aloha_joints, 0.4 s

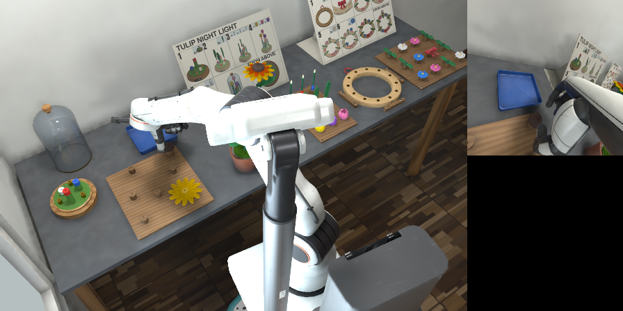R joints -29 23 101 -62 56 78, 658 201 76, 1 0 -100, 82 -57 1, 28, tips 24 32 155, 24 101 156, 9 63 96, -14 60 85, -31 57 77. Torso joints 398. Base. Camera -375 340 1153, 61 -22 -76, -40 -92 -5
[-0.500, 0.401, 1.756, -1.075, 0.972, 1.368, 0.21, 0.024, 0.032, 0.155, 0.024, 0.101, 0.156, 0.009, 0.063, 0.096, -0.014, 0.060, 0.085, -0.031, 0.057, 0.077, 0.398, 0.000, 0.000, 0.000]

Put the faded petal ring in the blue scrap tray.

[-0.458, 0.205, 1.805, -1.015, 1.072, 1.168, 0.21, 0.023, 0.033, 0.155, 0.023, 0.101, 0.156, 0.008, 0.062, 0.105, -0.014, 0.058, 0.093, -0.030, 0.055, 0.083, 0.398, 0.000, 0.000, 0.000]
